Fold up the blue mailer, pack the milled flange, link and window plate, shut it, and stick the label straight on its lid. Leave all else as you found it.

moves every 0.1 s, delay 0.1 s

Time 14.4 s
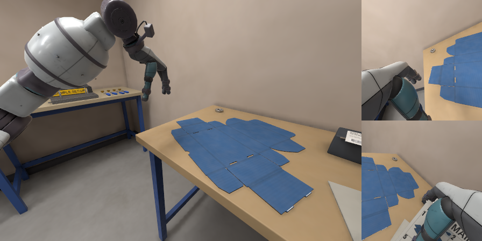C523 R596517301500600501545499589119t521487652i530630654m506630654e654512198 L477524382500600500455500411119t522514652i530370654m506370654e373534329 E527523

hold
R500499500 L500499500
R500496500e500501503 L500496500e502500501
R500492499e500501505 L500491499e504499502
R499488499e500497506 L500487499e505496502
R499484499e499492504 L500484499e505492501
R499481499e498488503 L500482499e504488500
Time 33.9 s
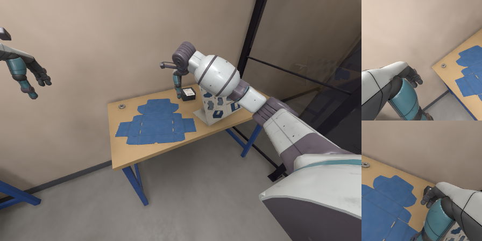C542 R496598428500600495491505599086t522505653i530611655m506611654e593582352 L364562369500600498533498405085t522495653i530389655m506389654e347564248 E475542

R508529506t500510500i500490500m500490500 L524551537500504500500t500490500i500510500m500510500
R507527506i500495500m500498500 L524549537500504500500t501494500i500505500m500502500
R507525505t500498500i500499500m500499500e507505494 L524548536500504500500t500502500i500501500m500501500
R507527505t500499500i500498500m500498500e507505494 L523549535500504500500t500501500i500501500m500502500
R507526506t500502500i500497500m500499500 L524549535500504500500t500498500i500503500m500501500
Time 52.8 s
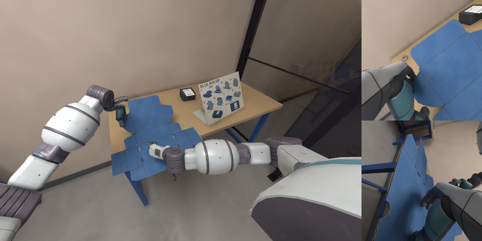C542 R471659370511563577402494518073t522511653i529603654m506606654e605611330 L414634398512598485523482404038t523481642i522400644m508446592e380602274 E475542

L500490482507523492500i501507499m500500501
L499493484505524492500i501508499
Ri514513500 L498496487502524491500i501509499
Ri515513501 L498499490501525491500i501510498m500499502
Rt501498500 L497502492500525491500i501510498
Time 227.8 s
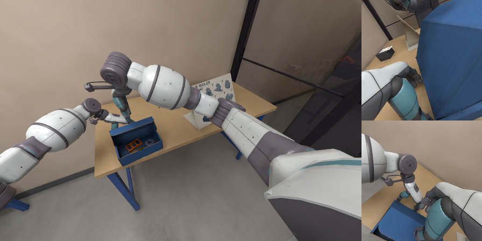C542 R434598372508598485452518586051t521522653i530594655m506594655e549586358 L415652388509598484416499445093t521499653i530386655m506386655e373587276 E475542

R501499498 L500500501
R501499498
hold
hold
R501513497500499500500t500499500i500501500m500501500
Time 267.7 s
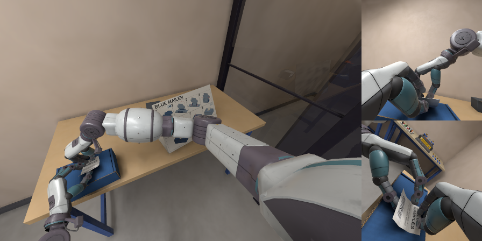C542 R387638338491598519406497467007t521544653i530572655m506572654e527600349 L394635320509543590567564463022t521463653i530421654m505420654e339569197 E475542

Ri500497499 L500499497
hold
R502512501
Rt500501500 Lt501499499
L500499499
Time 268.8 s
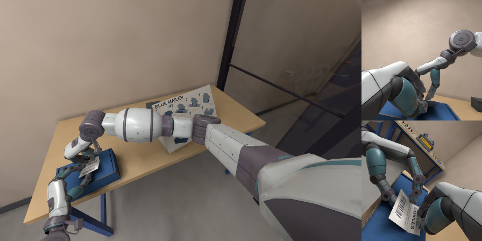C542 R387639338491598519406498467007t521544653i530572655m506572654e527599349 L395635319508543590567564463022t521463653i530421654m505420654e339569197 E475542

hold
Ri500498500 L500500499
Lt502500500
L500500499
L500500499
Ri500499500 L501500499
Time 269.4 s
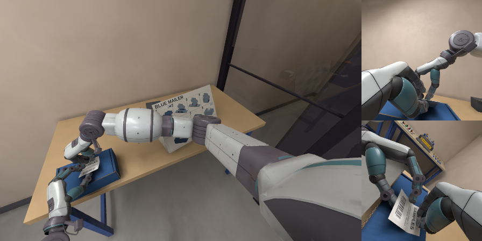C542 R387639338491598518406498466005t521545653i530570655m506572654e527599349 L395635319508543590567564463022t522463653i530421654m505420654e339569196 E475542

Rt500499500
hold
Ri499500500 Lt501500501
Ri500501500 L500500500
Lt499500500
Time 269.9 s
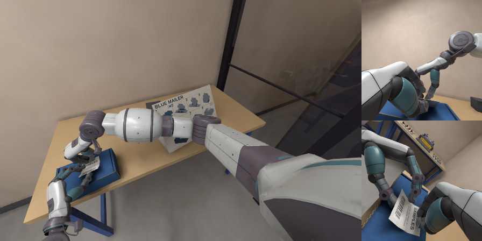C542 R387639337491598518406498466005t521545653i530570654m506572654e527599349 L395635318508543590567564463022t523463653i530421654m505420654e339569196 E475542

hold
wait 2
L498502502
hold
Rt500498500
hold
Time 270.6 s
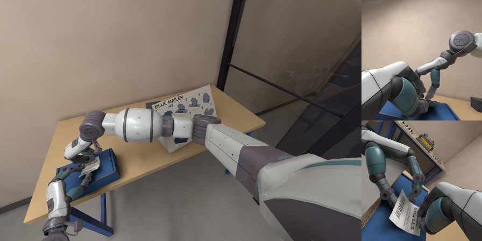C542 R387639338491598518406498466006t521545653i530571654m506572654e527599349 L395635318509543590567564463022t522463653i530421654m505420654e339569196 E475542

hold
L500501500
Ri501501501 L501501498
L502501496
L502501496
Rt500501500 L503501496
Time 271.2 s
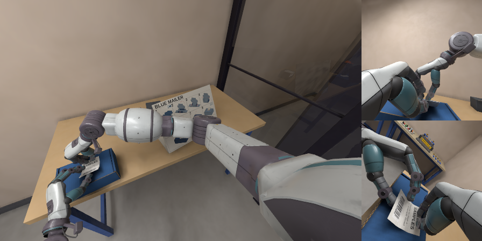C542 R387639338491598518406498466007t521544653i530571655m506572654e527599349 L396635317508543590567564463022t522463653i530421654m505420654e339569195 E475542

L503501496
L502501496
L502501497
Ri500502500
hold
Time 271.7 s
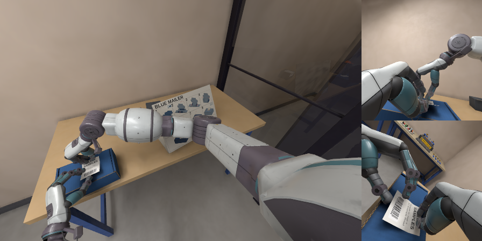C542 R387639338491598518406497466006t521545653i530571655m506572654e527600349 L397635314509543590567564463022t522463653i530421654m505420654e339569194 E475542

Ri500502501
L499500501
hold
hold
Ri501502501 L499501501
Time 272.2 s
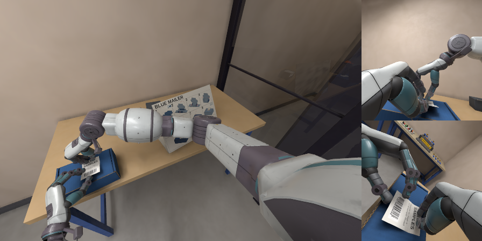C542 R387639338491598518406498466006t521545653i530571655m506572654e527600349 L397635314509543590567564463022t522463653i530421654m505420654e339569194 E475542

hold
hold
hold
Ri500503501 L499493490e498491489
L497484480
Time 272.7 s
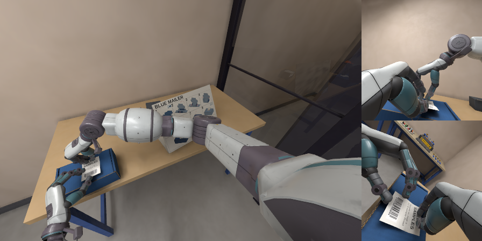C542 R387639338491598518406497466006t521545653i530571655m506572654e527599349 L397635314509543590567564463022t522463653i530421654m505420654e339569194 E475542

L489474478
L480468481t499502500i500498500m500498500
L471467485t499506500i500494500m500495500
L465471487t500509500i500491500m500492500
L459475489t500511500i500489500m500490500
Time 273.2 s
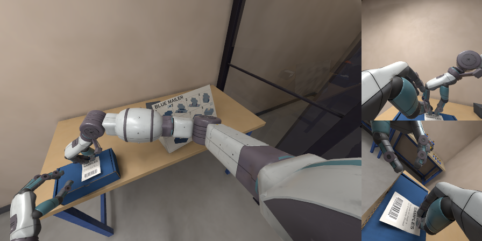C542 R387639338491598518406498466006t521545653i530571655m506572654e527600349 L388620303508543590567564463029t521467653i530417654m505417654e340558173 E475542

L455478489t500509500i500491500m500491500
L453479490
L453479490
Ri501503501 L453478490e519488460
R502510502 L457480491
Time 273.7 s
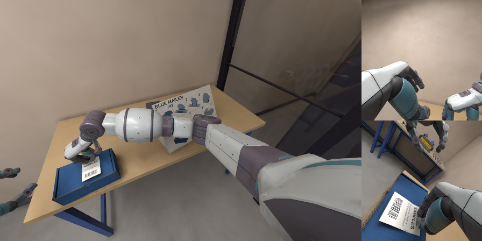C542 R387639338491598518406498466006t521545653i530571655m506572654e527600349 L364607297509543590567564463050t521477653i530407654m505407654e348546148 E475542

R503502500 L472487494
R504494496
R507493489
R509497485i500499499
R508510487i499498499
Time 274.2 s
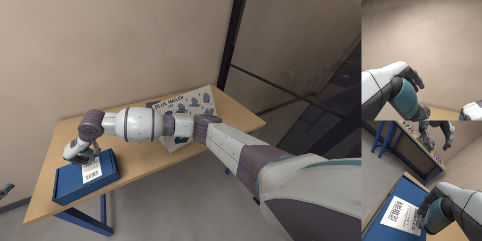C542 R390636334492598519406499466007t521545653i531574656m506572654e528599349 L355602294509543590567564463050t521477653i530407654m505406654e354544138 E475542

R504517494
R500514499
R500509501 L499503501499500499500
R502499499
R504489496
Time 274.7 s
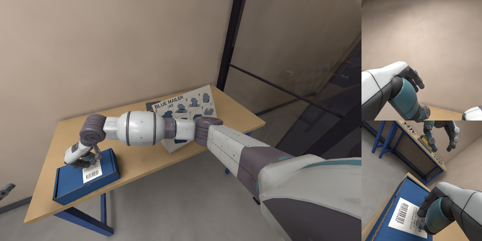C542 R391639332492598519406499466006t521545653i529571654m506572654e530601349 L355603295509543590568563463050t521477653i530407654m505406654e353544139 E475542

R507489489
R509497484
R508514486
R503520494
R500516499e502504498
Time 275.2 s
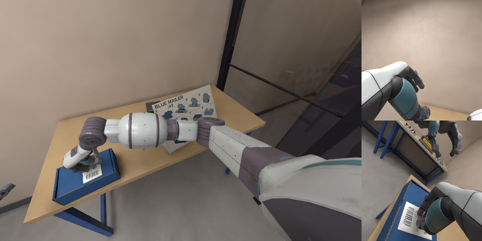C542 R394639326492598519406499466006t521545653i529570654m506572654e532603348 L355602295509543590568564463050t521477653i530407654m505406654e353544139 E475542

R501509501
R502498500
R504488497
R507488489
R510497482
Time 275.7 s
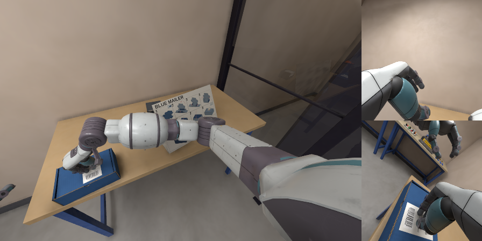C542 R395636325492598519406499466006t521545653i530571654m506572654e532601348 L355603294509543590568563463050t521477653i530407654m505406654e354544138 E475542

R508514486
R503521494
R500516500
R501511501
hold
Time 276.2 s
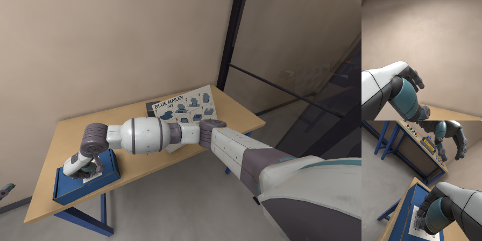C542 R397640321491598519406498466005t521545653i529569654m506572654e534604348 L355603295509543590568563463050t521477653i530407654m505406654e353544139 E475542

hold
Ri501503501
Ri501504502
hold
Ri501504502
Ri501505502
hold
L499499501
Ri501506502
R501511501
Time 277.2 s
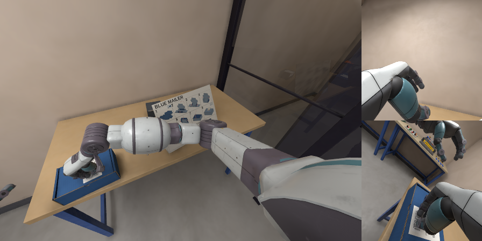C542 R397640320491598519406498467005t521545653i530569654m506572654e534604348 L355603295509543590568563463050t521477653i530407654m505406654e353544139 E475542

hold
Ri501507502
hold
R501501501t500496500i502512502m500504500
R502482502t500492500i502517502m500507500
R506465506499503499500t500490500i501520501m500510500
R516458513496507500500t500489500i499509499m500511500 L500499500
R524464516493509501500t500491500i498502499m500509500e524486510
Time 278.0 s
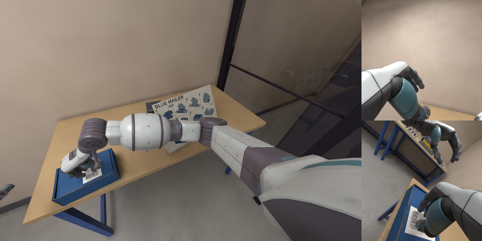C542 R399632321492598518405499468024t521538653i532586656m506578654e535601349 L355602294509543590568563463050t521477653i530407654m505406654e354543138 E475542

R527466519493510501500i499498499
R527465520493510501500
R527467520492510501500i500499500
R527468519492510501500i500499500
R527467519493510500500
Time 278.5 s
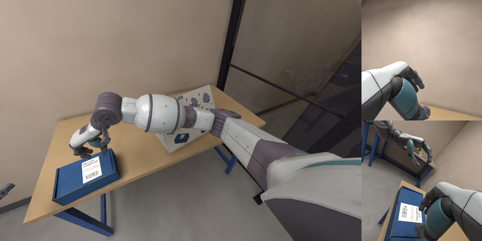C542 R412613330492599507401493486037t521529653i530587655m506587654e548595354 L355602295509543590568563463050t521477653i530407654m505406654e353544138 E475542

R521474515494508500500
R510487508
hold
hold
hold
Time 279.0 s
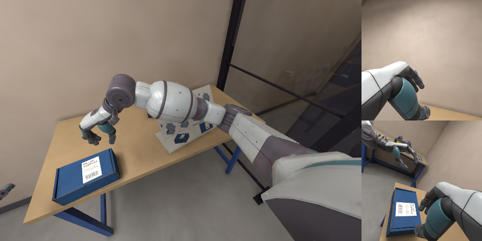C542 R421602336492600500400492497037t521529653i530587655m506587654e556591356 L355602295509543590568563463050t521477653i530407654m505406654e353544138 E475542

hold
hold
R500501499
R500501499
hold
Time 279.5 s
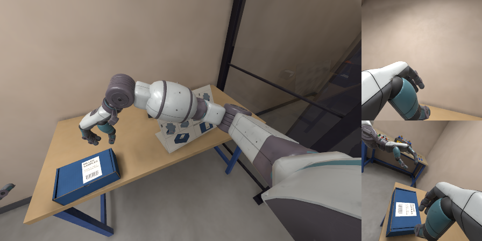C542 R421602336492600500400492497037t521529653i530587655m506587654e556591356 L355602295509543590568563463050t521477653i530407654m505406654e353544138 E475542

hold
hold
hold
hold
hold
